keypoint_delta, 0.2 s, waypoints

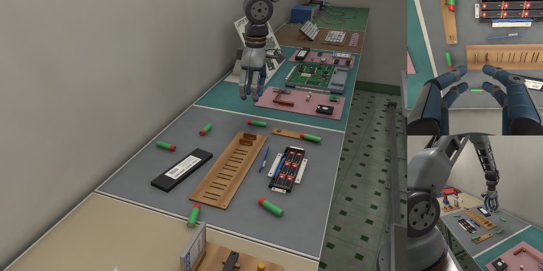R 146 423 1017, 0 100 0, -39 0 -92, 27, tips 18 -22 147, 18 21 147, -18 21 147, -18 -22 146. Base. Camera 583, 0 49 87, 100 0 0

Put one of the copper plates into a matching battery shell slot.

R500519500502500504498500496t500500499i500501500m500501500r500500500 B500500500
